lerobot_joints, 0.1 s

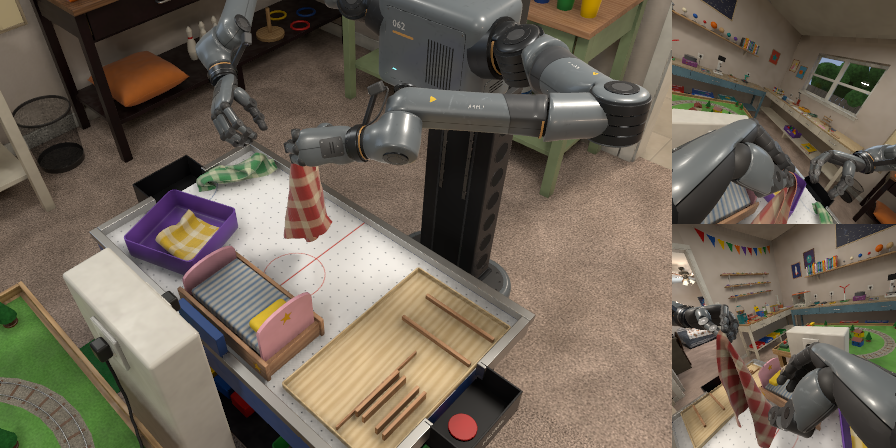R joints 31 100 -31 127 140 -28 11, 492 -160 310, -18 74 -65, 95 31 9, 31, tips 17 23 123, 26 70 125, 6 70 125, -15 70 121. L joints 72 83 -63 126 126 -18 41, 520 14 390, -26 -85 -45, -94 33 -8, 0, tips 15 -38 124, 24 -49 125, 6 -50 126, -13 -48 121. Torso joints 631. Base. Camera 1137 750 1070, -50 -52 -69, -70 72 -4
{"right_j1.pos": 30.9, "right_j2.pos": 99.9, "right_j3.pos": -30.6, "right_j4.pos": 127.2, "right_j5.pos": 139.6, "right_j6.pos": -28.3, "right_j7.pos": 10.9, "right_grip.pos": 32, "right_thumb_x.pos": 17.1, "right_thumb_y.pos": 23.1, "right_thumb_z.pos": 123.3, "right_index_x.pos": 25.6, "right_index_y.pos": 70.3, "right_index_z.pos": 124.7, "right_middle_x.pos": 5.6, "right_middle_y.pos": 70.4, "right_middle_z.pos": 124.6, "right_ring_x.pos": -14.7, "right_ring_y.pos": 70.4, "right_ring_z.pos": 120.7, "left_j1.pos": 71.6, "left_j2.pos": 82.6, "left_j3.pos": -62.9, "left_j4.pos": 125.8, "left_j5.pos": 125.7, "left_j6.pos": -18.5, "left_j7.pos": 40.7, "left_grip.pos": 0, "left_thumb_x.pos": 14.9, "left_thumb_y.pos": -38.3, "left_thumb_z.pos": 124.2, "left_index_x.pos": 23.7, "left_index_y.pos": -49.2, "left_index_z.pos": 124.5, "left_middle_x.pos": 5.6, "left_middle_y.pos": -49.6, "left_middle_z.pos": 125.7, "left_ring_x.pos": -12.6, "left_ring_y.pos": -47.7, "left_ring_z.pos": 121.1, "t1.pos": 631.4, "forward.pos": 0.0, "left.pos": 0.0, "turn_left.pos": 0.0}

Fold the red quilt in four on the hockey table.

{"right_j1.pos": 24.7, "right_j2.pos": 99.0, "right_j3.pos": -28.9, "right_j4.pos": 123.8, "right_j5.pos": 155.2, "right_j6.pos": -28.0, "right_j7.pos": -1.9, "right_grip.pos": 32, "right_thumb_x.pos": 17.3, "right_thumb_y.pos": 22.5, "right_thumb_z.pos": 123.7, "right_index_x.pos": 26.1, "right_index_y.pos": 70.7, "right_index_z.pos": 124.6, "right_middle_x.pos": 5.6, "right_middle_y.pos": 71.0, "right_middle_z.pos": 124.3, "right_ring_x.pos": -15.1, "right_ring_y.pos": 70.4, "right_ring_z.pos": 120.7, "left_j1.pos": 81.8, "left_j2.pos": 86.4, "left_j3.pos": -73.6, "left_j4.pos": 130.7, "left_j5.pos": 111.5, "left_j6.pos": -13.9, "left_j7.pos": 53.9, "left_grip.pos": 0, "left_thumb_x.pos": 20.1, "left_thumb_y.pos": -65.3, "left_thumb_z.pos": 113.0, "left_index_x.pos": 22.7, "left_index_y.pos": -34.0, "left_index_z.pos": 117.7, "left_middle_x.pos": 5.6, "left_middle_y.pos": -40.6, "left_middle_z.pos": 120.9, "left_ring_x.pos": -13.0, "left_ring_y.pos": -48.3, "left_ring_z.pos": 120.9, "t1.pos": 629.8, "forward.pos": -0.1, "left.pos": 0.0, "turn_left.pos": 0.0}
